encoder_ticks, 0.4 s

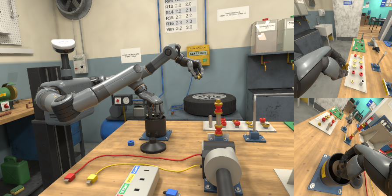R joints 71 52 -46 95 -126 91 -122, 611 -92 96, -1 0 -100, 99 -16 -1, 20, tips 17 25 124, 25 62 125, 6 61 125, -13 40 67. L joints 86 42 -35 49 -128 73 -115, 800 149 266, 34 -46 -82, -81 -59 0, 9, tips 16 -31 124, 25 -58 125, 6 -55 124, -14 -43 56. Torso joints 569. Base. Camera 901 -1044 374, -32 93 -18, 95 31 -7
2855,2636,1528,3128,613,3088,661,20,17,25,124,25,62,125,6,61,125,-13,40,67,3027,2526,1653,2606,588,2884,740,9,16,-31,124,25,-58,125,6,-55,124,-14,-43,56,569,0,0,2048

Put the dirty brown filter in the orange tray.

2854,2636,1528,3126,613,3087,660,3,18,42,120,24,54,122,6,57,122,-13,40,62,3027,2525,1653,2605,587,2884,740,0,19,-42,121,24,-49,121,6,-53,123,-13,-42,57,569,0,0,2048
